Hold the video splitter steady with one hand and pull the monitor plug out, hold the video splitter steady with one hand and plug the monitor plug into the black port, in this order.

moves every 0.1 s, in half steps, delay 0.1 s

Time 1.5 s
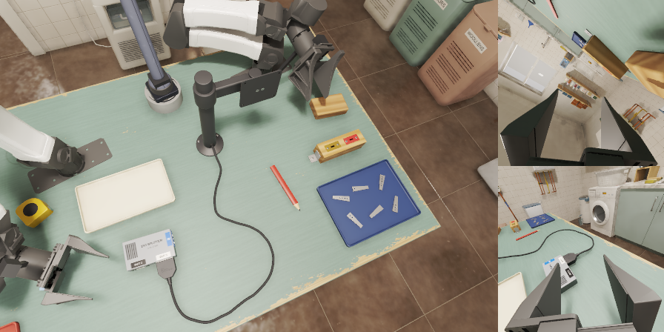C566 R439659260595523480482488402075 L559660367542517411575549544075

hold
R505502504491496504500
R513502506475488510500
R522504510453478518500
R531506515435466524500
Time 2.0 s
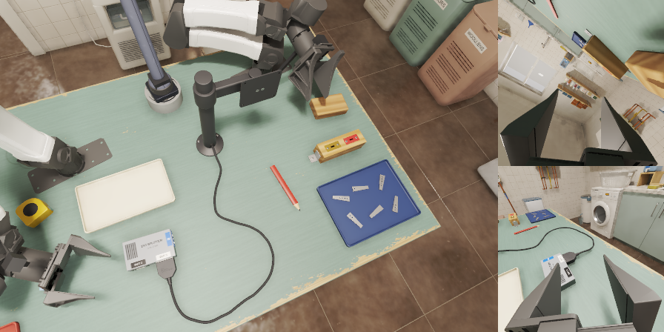C566 R441659261595525482488477404075 L559660367542517411575549544075

R536512518424458529500
R536514518421454530500
R532516519422450528500
R528518520426448527500
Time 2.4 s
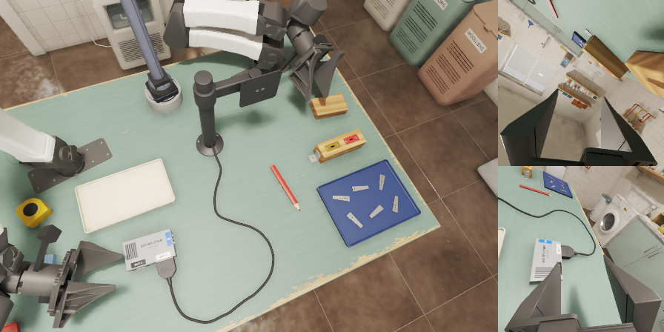C566 R448661264593537493521432430075 L559660367542517411575549544075

R525522523428444528500
R522522525428440528500
R516522525430436526500
R512520524435434526500
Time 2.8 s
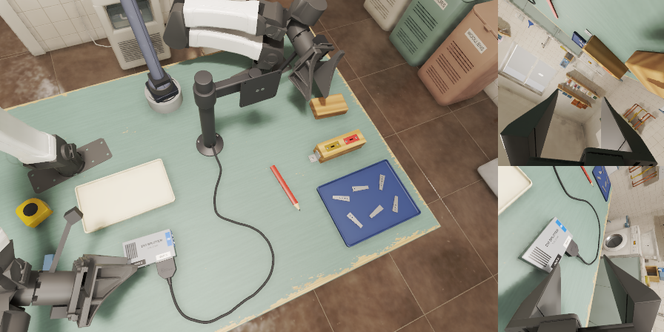C566 R453665268585553504553416485075 L558660367542517411575549544075

R508520525439432527500
R506518522439430525500
R502516521441426525500
R499512518444424524500
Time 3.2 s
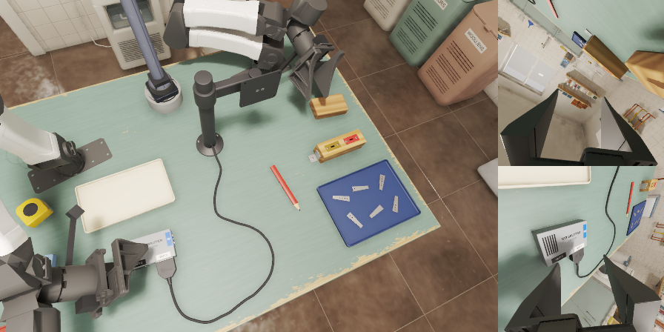C566 R455669272570570513558433546075 L559660367542517411575549544075

R498508516447422525500
R497504512450420524500
R499502510452418524500
R500502506454420523500
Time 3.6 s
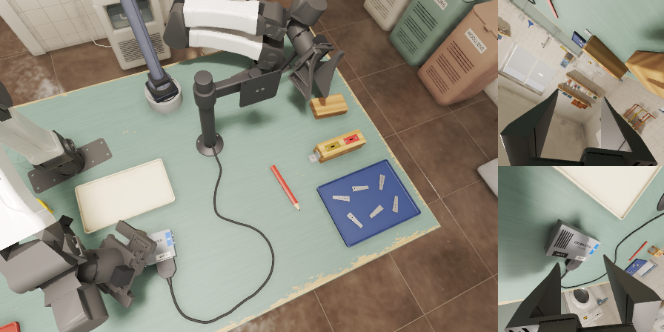C566 R455670274549585516528467590075 L559660367542517411575549544075

R503502503459424522500
R504502499464430519500
R505504497471444515500
R504512499481464509500
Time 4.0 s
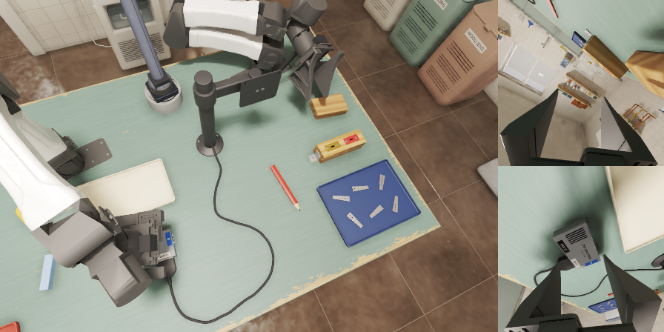C566 R456672274528595510479495598075 L559660367542517411575549544075

R501514502488478505500
hold
R500502500498496501500
hold
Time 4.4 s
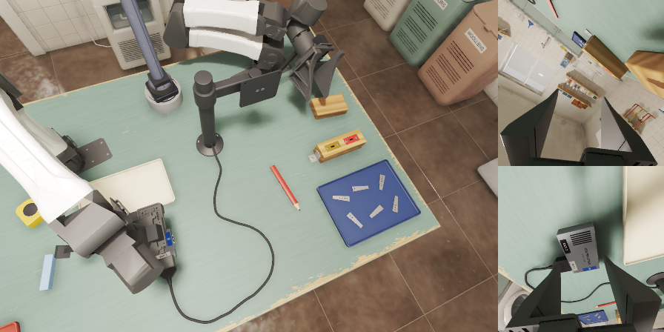C566 R456674274525597509470499596075 L558660367541517411575549544075

hold
R508504502497498497500
R515512506498496493500
R516522509498496493500
R515528506498498493500
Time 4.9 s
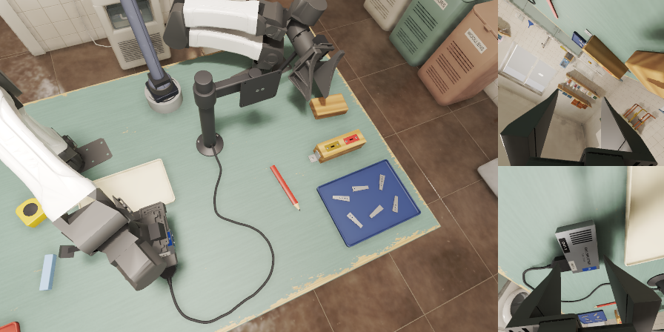C566 R458676275527596508469500595075 L559660367542517411575549544075

R509530505
R505528504
R503524503
R503520503
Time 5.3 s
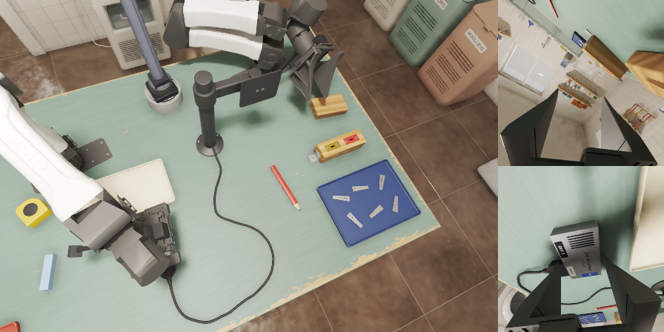C566 R459681276529595507469503595075 L559660367542517411575549544075

R503514503
hold
R501506502502500501500
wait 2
R497506503504500501500
R493508502504500501460
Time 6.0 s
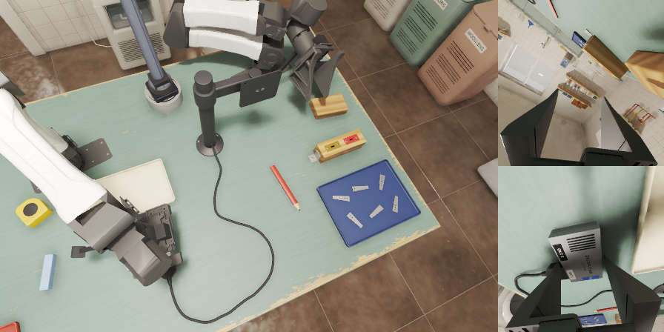C566 R459683275529595507469503595075 L559660367542517411575549544075

R495508505504500501460
R495508505506500502460
R495508505506500502490
R496508505504500501490
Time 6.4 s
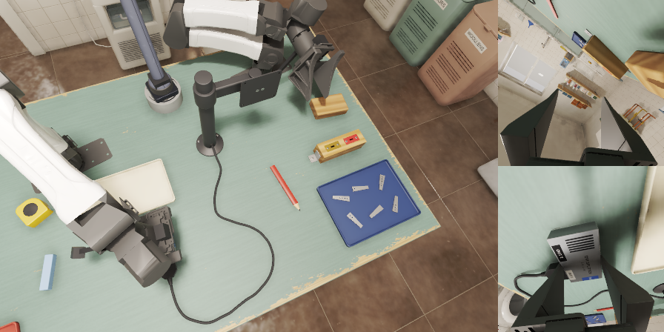C566 R459683275530595508469502595064 L559660367542517411575549544075

R496508505504500501490
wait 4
R496494505503498503500 L489486493504502516482
R495478509501496502500 L476472483509506534500
R494458515496490505500 L461450468516514554500
R496436522489482503500 L447440458520520570500
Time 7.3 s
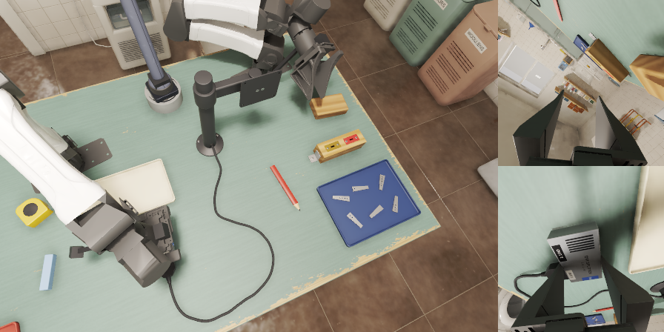C566 R458681277527596510467500594064 L555657365536526410569558544057

R499426533481472503500 L442430447524526577500
R495432540474464503500 L440430440529528576500
R492446545472458503500 L439432429535528576500
R487456546474458503500 L434438424540528571500
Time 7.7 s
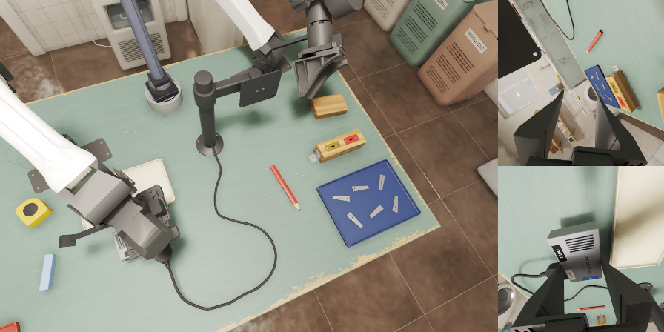C566 R457671283522597505452507588064 L545644356504548412544578545057

R486464544477458502500 L427452418543526564500
R491464541477456500500 L422466414546524558500
R493464540476454496500 L411478417547520548500
R498464537477454494500 L407488423548518538500
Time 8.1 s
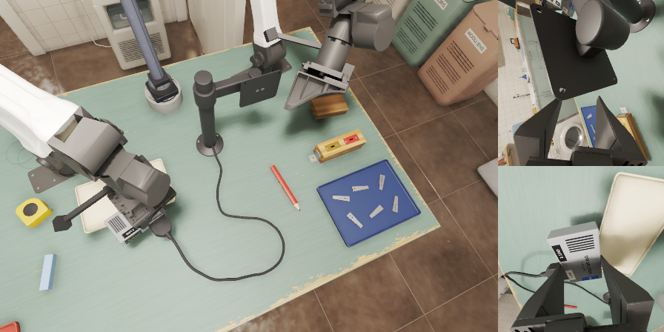C566 R454664294519598495427518566064 L529633338459564435516575564057

R498466537479454492500 L399500431546516529500
R500466537482454491500 L397508438544514522500
R500464537482452491500 L390516447541512516500
R500464537482454489500 L386520454537510510500
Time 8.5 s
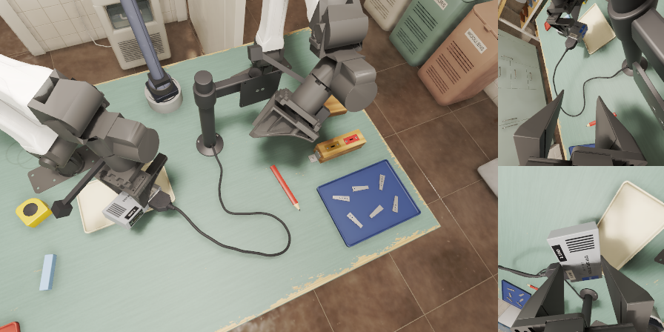C566 R453658302525596491411527538064 L509633325440570460510556582057

R500468531484458489500 L381524465532508503500
R499474527486466492500 L380526475527506499500
R500480516488474492500 L390526484522506496500
R501484511489480493500 L407526493516504496500
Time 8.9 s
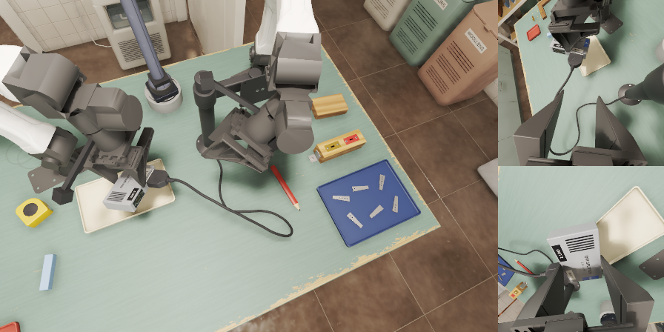C566 R451654309531595490406532512064 L486637318437575479514538592057

R503488503 L435524496507502496500
L457520497503500497500
L476516497
R507490498 L490514499
